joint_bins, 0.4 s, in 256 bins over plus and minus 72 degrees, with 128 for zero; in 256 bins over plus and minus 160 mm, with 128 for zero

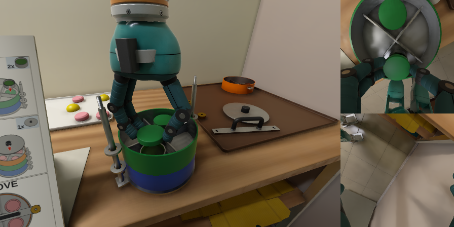R joints 90 70 -84 86 99 -80 43, 516 -328 143, -1 -1 -100, 99 -16 -1, 126, tips 0 -93 134, 12 92 135, -12 92 135. L joints 109 65 -105 132 -89 63 7, 328 162 123, 0 0 -100, 19 -98 0, 38, tips 0 28 145, 12 -27 147, -12 -27 147. Torso joints 480. Base. Head 30 30. Camera 186 45 259, 75 43 -50, 50 -87 0

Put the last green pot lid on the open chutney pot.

128 128 128 128 128 128 128 255 128 128 128 128 128 128 128 128 128 124 125 126 128 122 126 131 47 128 128 128 128 128 128 128 128 128 128 128 128 128 128 128
